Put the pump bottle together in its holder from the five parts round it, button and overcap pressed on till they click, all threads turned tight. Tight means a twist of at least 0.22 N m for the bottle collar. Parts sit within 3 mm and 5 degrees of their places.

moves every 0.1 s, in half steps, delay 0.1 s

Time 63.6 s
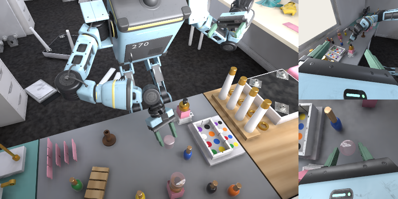C549 R521676345534581453420499440061e425624377 L577603429443526422430534563110e623656506

hold
R500500500
hold
R500500500500500500472
hold
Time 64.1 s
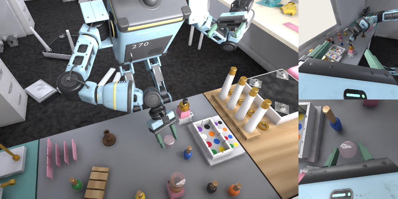C549 R522677344534581453420499440061e426625377 L577603429443526422430534563110e623656506

hold
hold
R500496500500500500490
R500476500500500500490
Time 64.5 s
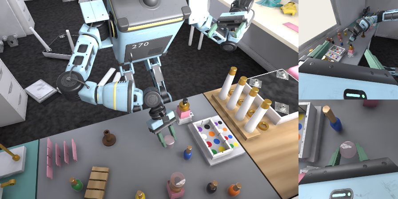C549 R522677344534581453420499440045e426625377 L577603429443526422430534563110e623656506

R500452504
R504428520500494500500e495460494
R508412535502490500500e497452494
R510406543502488500500e495450494
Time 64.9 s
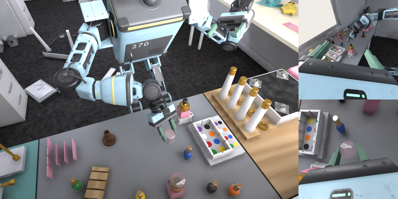C549 R522665347536581454421499438045e425620377 L577603429443526422430534563110e623656506

R509410549500486500500e502456496
R510416557500486500500e500458496
R513424567500484500500e508460497
R517444583500484500500e512468497
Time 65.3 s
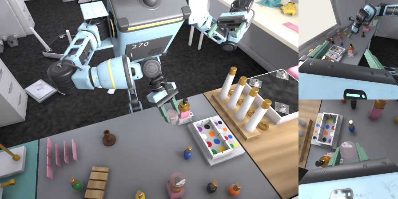C549 R524647359540581458428500431045e425610376 L577603429443526422430534563110e623656506

R518462593500484500500
R518482599502486500500
R518492599502486500500
R514500581500488500500
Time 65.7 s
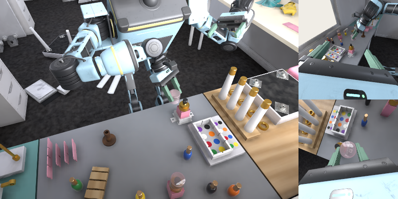C549 R528639379545581463436500423045e429605375 L577603429443526422430534563110e623656506

R510502559500492500500
R505502530
R503500510
hold
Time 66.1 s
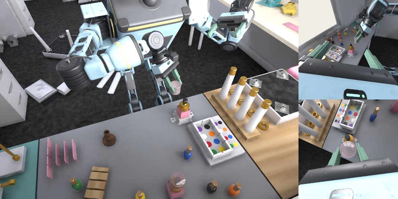C549 R530640389547581465440500420045e435605375 L577603429443526422430534563110e623656506

hold
R515502488
R530502477
R537504472e522498500
R537506472e520498500
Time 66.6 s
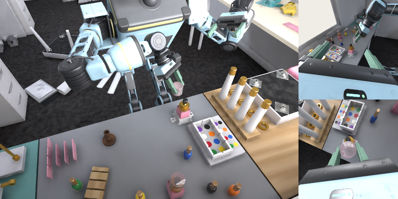C549 R533640387547581465440500420045e437605375 L577603429443526422430534563110e623656506

R532510475
R524514481
R515520488
R509526493
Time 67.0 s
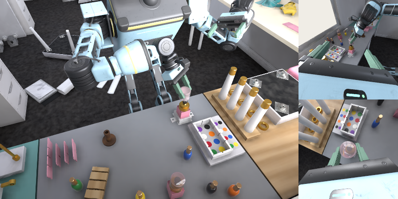C549 R540642382546581465440500420045e441606375 L577603429443526422430534563110e622656506

R502532498
R500534500
R500528500
R500522500
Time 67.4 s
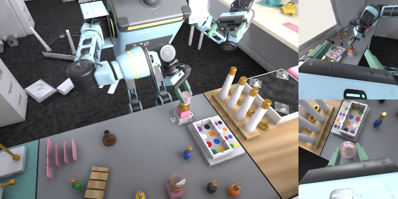C549 R541648381547581465440500420045e442610375 L577603429443526422430534563110e622656506

R500518500
R500516500
R500510500
hold
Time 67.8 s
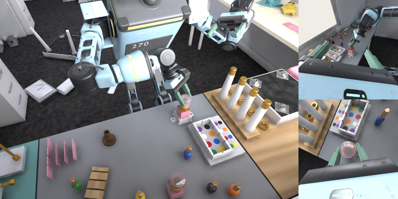C549 R541652381547581465440500420045e442612375 L577603429443526422430534563110e622656506

hold
R500508500
R500516500
R500522498
R502526498
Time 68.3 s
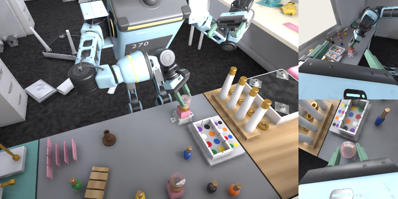C549 R541653381547581465440500420045e441613375 L577603429443526422430534563110e622656506

R502528498
R502532498
hold
hold
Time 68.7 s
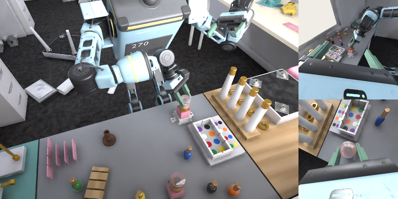C549 R541653381548580464440500420045e441614375 L576603429443526422430534563110e622656506

R502522498e502500500
R500512500
R500506500
R500500500
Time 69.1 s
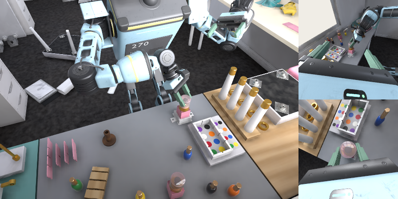C549 R541653381547580464440500420045e441612375 L577603429443526422430534563110e622656506

R500492500
R498486502
R500486502
hold
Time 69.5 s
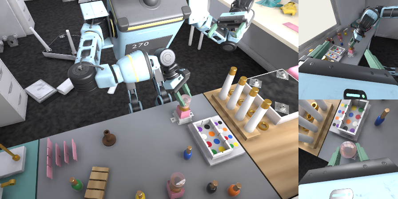C549 R541652381547581465440500420045e441612375 L577603429443526422430534563110e622656506

hold
R498498500
R498500500
R498504500
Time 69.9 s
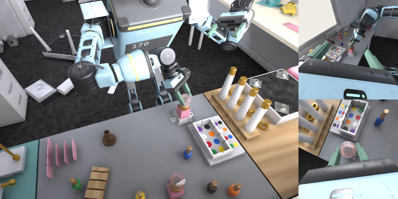C549 R541651381547581465440500420045e442611375 L577603429443526422430534563110e622656506

R500510502
R500510502
R500506500500500500515
hold
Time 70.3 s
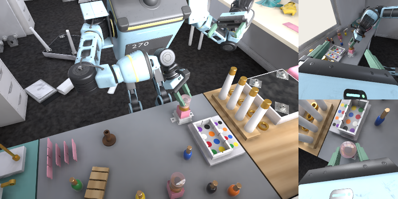C549 R541653381547581465440500420045e442612375 L577603429443526422430534563110e622656506

hold
hold
R498498502
R491484507
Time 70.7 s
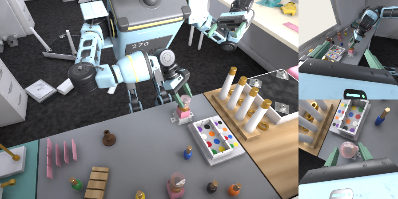C549 R541653381547581465440500420060e441612375 L577603429443526422430534563110e622656506

R481468514
R470448521
R461434528e474454499
R455424533e474448501
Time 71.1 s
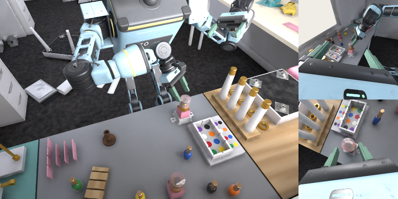C549 R536644385547581465440500420060e439609375 L577603429443526422430534563110e622656506

R455422535
R463434528
R474452521
R487476511
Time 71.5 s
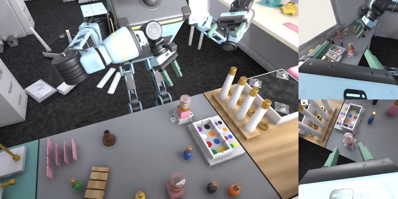C549 R527629391547581465440500420060e434599375 L577603429443526422430534563110e623656506

hold
hold
hold
hold
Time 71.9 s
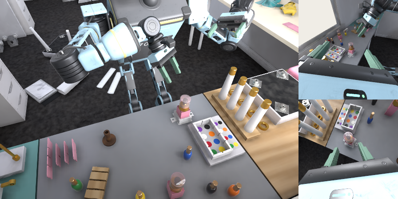C549 R526627392547581465440500420060e433597375 L577603429443526422430534563110e623656506

hold
hold
hold
hold
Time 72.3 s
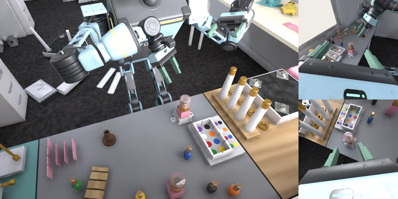C549 R526627392547581465440500420060e433597375 L577603429443526422430534563110e623656506

hold
hold
hold
hold
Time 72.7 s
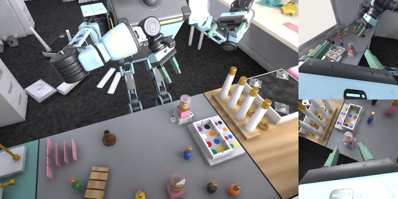C549 R526627392547581465440500420060e433597375 L577603429443526422430534563110e623656506

done
